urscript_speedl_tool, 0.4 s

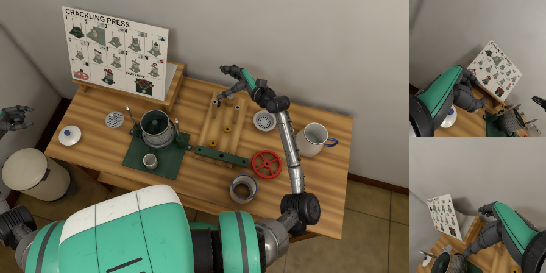R 61 878 584, -90 43 11, 12 -1 99, 96, tips 15 -12 123, 21 106 124, 4 106 125, -13 107 122, -28 104 102. L -629 951 487, 96 14 22, 23 0 -97, 24, tips 15 -20 124, 15 -73 126, 6 -44 74, -10 -40 66, -22 -39 59. Base. Camera 1202, 0 92 40, 100 0 0

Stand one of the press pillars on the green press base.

speedl(in_tool([0.000, 0.000, 0.000, 0.00, 0.00, 0.00]), a=5) # right
rq_move(0) # right
set_thumb([0.000, 0.000, 0.000]) # right
set_index([0.000, 0.000, 0.000]) # right
set_middle([0.000, 0.000, 0.000]) # right
set_ring([0.000, 0.000, 0.000]) # right
set_little([0.000, 0.000, 0.000]) # right
speedl(in_tool([-0.001, 0.000, -0.001, 0.00, 0.00, 0.00]), a=5) # left
rq_move(192) # left
set_thumb([0.000, 0.000, 0.000]) # left
set_index([0.000, 0.000, 0.000]) # left
set_middle([0.000, 0.000, 0.000]) # left
set_ring([0.000, 0.000, 0.000]) # left
set_little([0.000, 0.000, 0.000]) # left
set_base([0.022, 0.067, -0.001])
